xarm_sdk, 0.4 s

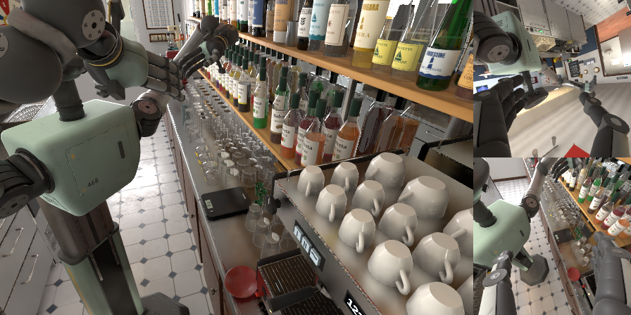R 382 -45 697, -36 71 -60, 86 50 7, 126, tips 0 -75 145, 23 74 147, 0 74 147, -23 74 147. L 247 341 651, -4 -95 -32, 95 -14 29, 90, tips 0 54 145, 23 -53 147, 0 -53 147, -23 -53 147. Camera 776 -424 850, -38 77 -52, 90 44 0
right.set_servo_cartesian([381.6, -45.0, 696.7, 172.9, -52.6, 125.6])
right.set_gripper_position(850)
right.move_thumb(0.0, -75.3, 145.1)
right.move_index(23.0, 73.6, 146.7)
right.move_middle(0.0, 73.6, 146.7)
right.move_ring(-23.0, 73.6, 146.7)
left.set_servo_cartesian([246.6, 340.5, 650.8, 137.2, 64.6, 41.9])
left.set_gripper_position(605)
left.move_thumb(0.0, 54.5, 144.9)
left.move_index(23.0, -53.0, 146.8)
left.move_middle(0.0, -53.0, 146.8)
left.move_ring(-23.0, -53.0, 146.8)

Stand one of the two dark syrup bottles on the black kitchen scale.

right.set_servo_cartesian([380.6, -46.2, 696.9, 172.7, -52.6, 125.7])
left.set_servo_cartesian([243.8, 375.7, 567.2, 209.1, 57.8, 131.6])
left.set_gripper_position(608)
left.move_thumb(0.0, 54.5, 145.3)
left.move_index(23.0, -53.3, 146.8)
left.move_middle(0.0, -53.3, 146.8)
left.move_ring(-23.0, -53.3, 146.8)
